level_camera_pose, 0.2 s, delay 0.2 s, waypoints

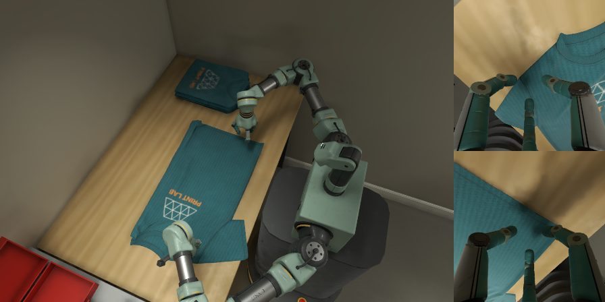R 56 1211 875, 0 100 0, 93 0 -38, 48, tips 0 -32 147, 27 16 146, -28 16 147. L -179 1211 319, -1 100 0, -93 -1 37, 48, tips 0 32 147, 28 -16 146, -28 -16 146. Base. Camera 1297, -2 84 54, 100 3 0
R514803469500600500593500462048t500500500i500500500m500500500 L455803330499600500407499537048t500500500i500500500m500500500 B500500500

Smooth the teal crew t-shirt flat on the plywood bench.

R516804468500600500593500462048t500500499i501501500 L457804329500600500407499537048 B501500500
